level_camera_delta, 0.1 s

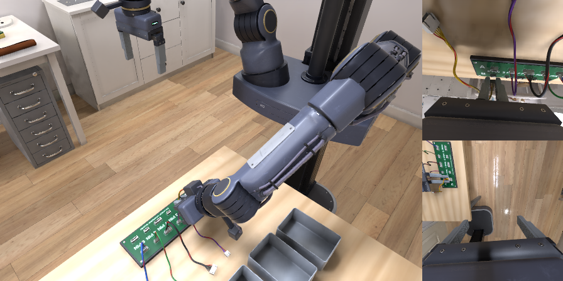R -166 341 688, 0 100 0, -78 0 62, 110. L -70 598 447, -52 70 49, -69 -1 -72, 12. Camera 634, 0 66 75, 100 0 0

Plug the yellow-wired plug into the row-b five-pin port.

R500500500500500500500 L500500500500500500495
